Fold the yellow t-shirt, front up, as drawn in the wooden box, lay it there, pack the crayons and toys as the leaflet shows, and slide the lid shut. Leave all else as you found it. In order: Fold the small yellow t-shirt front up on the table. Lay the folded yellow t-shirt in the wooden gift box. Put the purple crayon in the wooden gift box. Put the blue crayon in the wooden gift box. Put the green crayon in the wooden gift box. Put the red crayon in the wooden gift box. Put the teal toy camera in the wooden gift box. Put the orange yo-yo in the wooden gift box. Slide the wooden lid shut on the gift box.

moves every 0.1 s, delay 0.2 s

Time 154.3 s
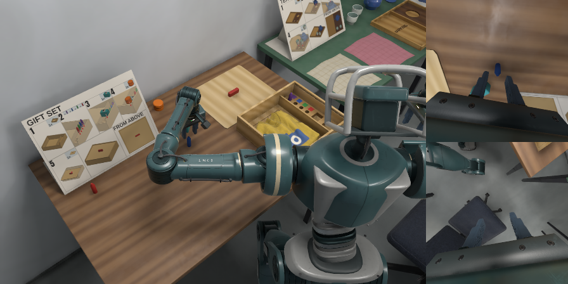C550 R677753475500600500476500597054e731710424 L477777490495600509415500448037e463722412

L499514499
L499515499
L499514499500501500500
L499512499
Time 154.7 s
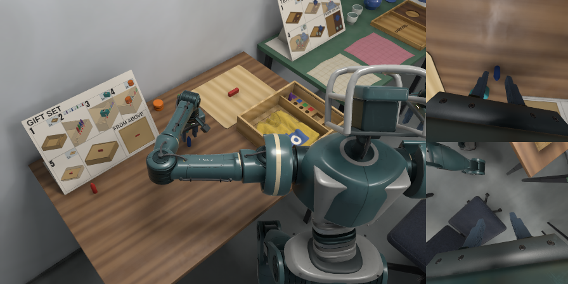C550 R677753475500600500476500597054e731710424 L477782490495600509415500448037e463722412

L499510500
L499506500
hold
hold
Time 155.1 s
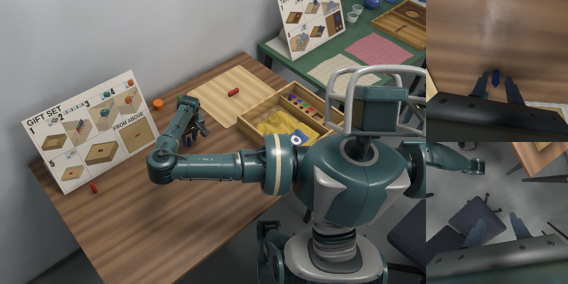C550 R677753475500600500476500597054e731710424 L477787490495600509414500448037e463722412

L500500500500500500496
hold
L500500500500500500496
hold
